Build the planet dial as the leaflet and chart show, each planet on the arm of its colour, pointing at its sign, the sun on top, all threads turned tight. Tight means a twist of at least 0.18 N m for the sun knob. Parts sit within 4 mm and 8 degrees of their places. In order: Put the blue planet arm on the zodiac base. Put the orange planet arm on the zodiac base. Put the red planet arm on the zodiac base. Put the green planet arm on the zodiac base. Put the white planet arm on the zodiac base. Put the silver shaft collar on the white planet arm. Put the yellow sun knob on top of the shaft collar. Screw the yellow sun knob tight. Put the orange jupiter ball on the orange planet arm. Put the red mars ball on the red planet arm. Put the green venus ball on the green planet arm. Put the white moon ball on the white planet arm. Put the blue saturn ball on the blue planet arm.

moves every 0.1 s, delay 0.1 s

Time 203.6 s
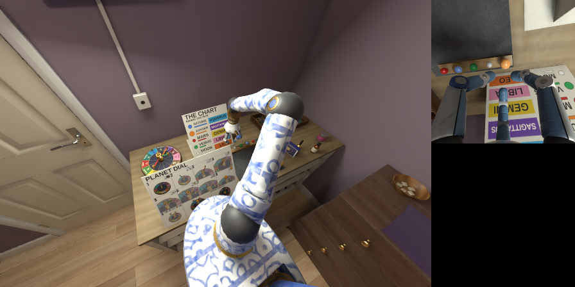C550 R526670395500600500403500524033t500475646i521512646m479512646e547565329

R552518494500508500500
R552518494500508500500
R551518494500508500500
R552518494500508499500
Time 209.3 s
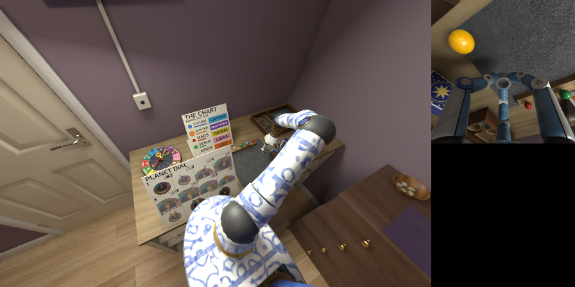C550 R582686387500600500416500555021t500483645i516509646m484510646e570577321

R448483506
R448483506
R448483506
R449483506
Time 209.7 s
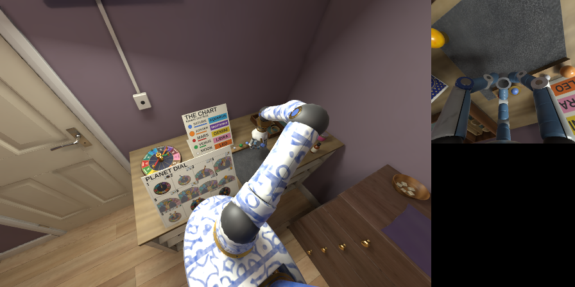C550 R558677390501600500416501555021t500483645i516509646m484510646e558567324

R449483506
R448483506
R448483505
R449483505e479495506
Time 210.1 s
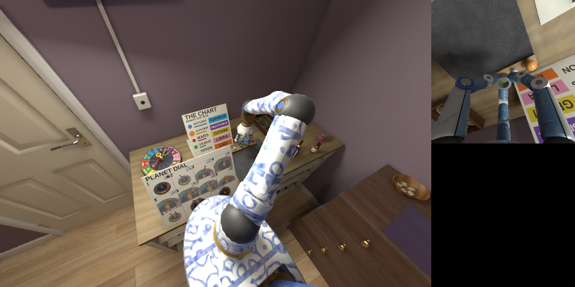C550 R539671393501600500416501555021t500483645i516509646m484510646e550564326

R449483506e480497507
R448483506
R448483506
R448485505
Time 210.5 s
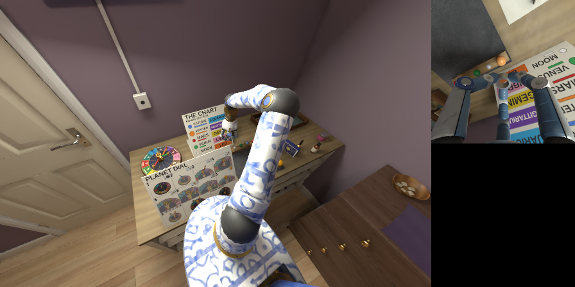C550 R514663396501600500416501555021t500483645i516509646m484510646e538561329

R449490501
R449495497
R448501493
R447506490
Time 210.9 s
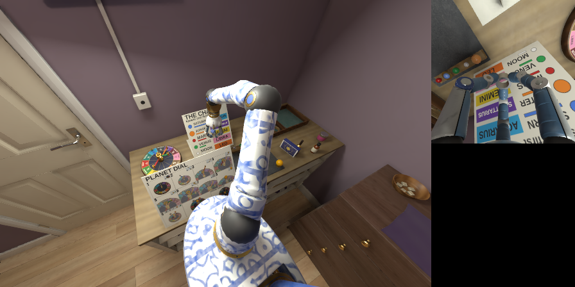C550 R495659396501600500416501555021t500483645i516509646m484510646e529561332

R448509488e477507509
R448510488
R448509488
R448509488
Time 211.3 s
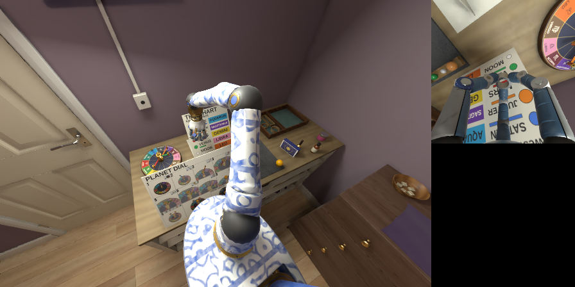C550 R470663392501600500416501555021t500483645i516509646m484510646e515565336

R448509488500500501500
R448509488
R448509488
R448509488
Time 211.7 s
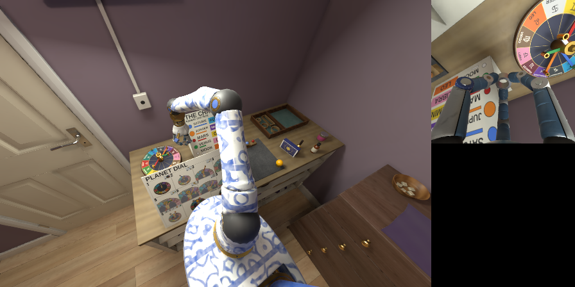C550 R451666387501600500416501555021t500483645i516509646m484510646e505568338

R448509488e467520504
R448509488
R450509488500500501500
R454508489
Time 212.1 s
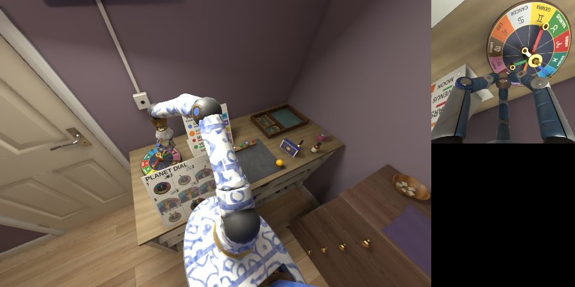C550 R426671382501600500416501555021t500483645i516509646m484510646e486579339

R465506492
R478504495
R490501498
R497500500
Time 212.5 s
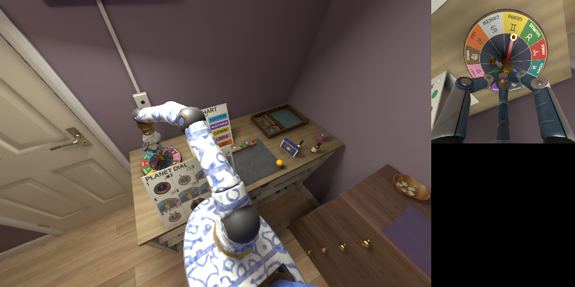C550 R413673379500600500416500555021t500483645i516509646m484510646e478584338

R500500500
hold
hold
hold
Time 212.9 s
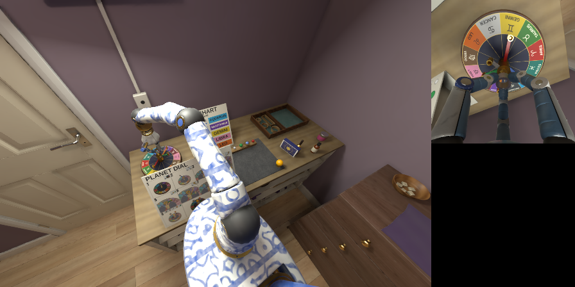C550 R413673379500600500416500555021t500483645i516509646m484510646e478584338

hold
R500500500
R499501500
R499505500
R500509499t500523487i470482478m530482477
R500513499
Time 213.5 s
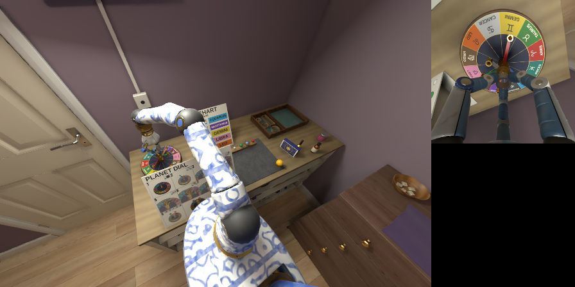C550 R412675379500600500416500555021t500483646i516509646m484510646e477585338

R500514500
R500512500
R500507500
R500503500
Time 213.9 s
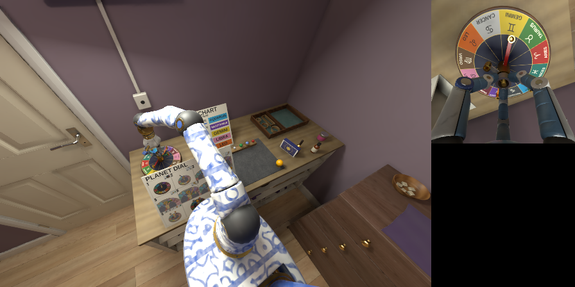C550 R412680379500600500416500555020t500482646i516509646m484510645e477588339

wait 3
Rt500518491i476486485m523485485
Rt500506497i491495496m508495496
Rt500499500i501500500m500501500
Rt500499500i501501500m499501500
Rt500499500i501501500m499501500
Rt500498500i501501500m499501500
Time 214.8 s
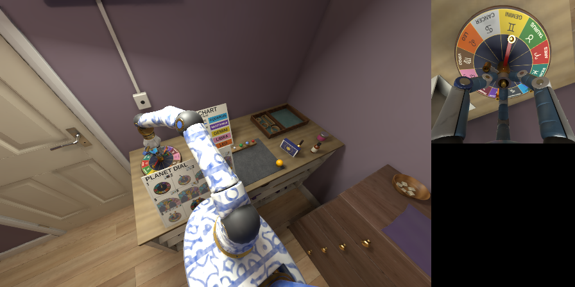C550 R412680379500600500416500555026t500480646i519510646m482511646e477588339

Rt500495500i504502500m496502500
Rt500495500i504503500m495502500
Ri503502500
Rt500498500
Rt500498501
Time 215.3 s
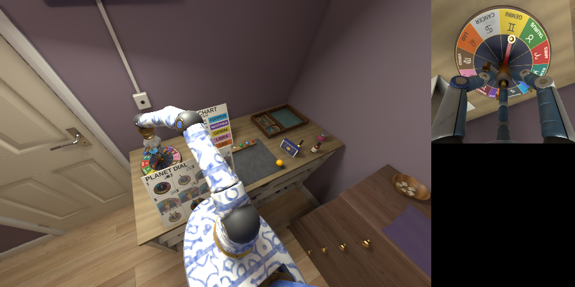C550 R412680379500600500416500555034t500476646i522513646m478513646e477588339

R500498500t500497501
R501495500
R504487500t500497501m500500501
R510479501i501501500m499500500
R523476503500499500500t500500499m499500500
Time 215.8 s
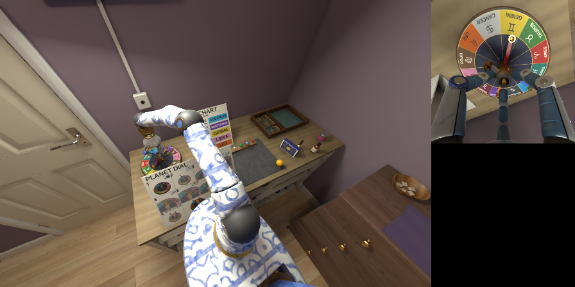C550 R413678379500600500416500555037t500473647i523513646m477513646e477586339

R537476505t500500499
R547479506500499499500e538473501
R552482506499499499500i501500500m499501500e541474499
R554483506499498500500e540475496
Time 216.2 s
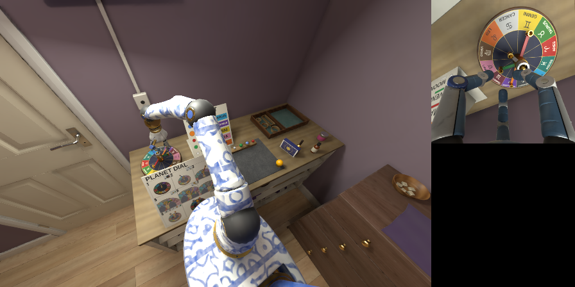C550 R427668381500600501416499554039t500472646i524514647m476513646e489575339

R554483507t500499500i501501500e538476492
R554483507499499499500e536479491
R554483507499498499500e535481489
R554483507e534483487
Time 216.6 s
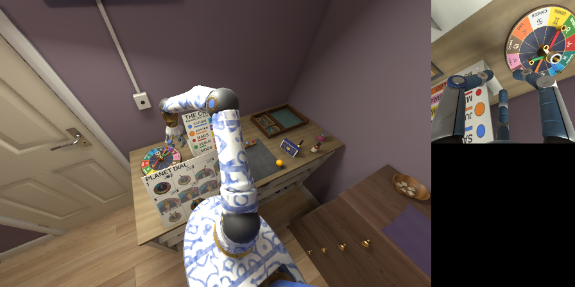C550 R452661384500600500415500552041t500472646i525514647m476514646e509563334

R554483507500499499500i501500500m499500500e532485486
R554483507500499499500
R554483506500498499500t500499500
R554483506m499501500
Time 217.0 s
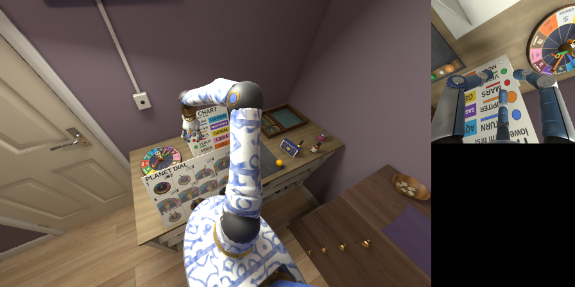C550 R472654386500600501414499550042t500471646i525514647m475514646e520557329

R553483507499499500500i501501500
R553484507499499500500
R554486506500498499500t500499500
R553494502e522496488
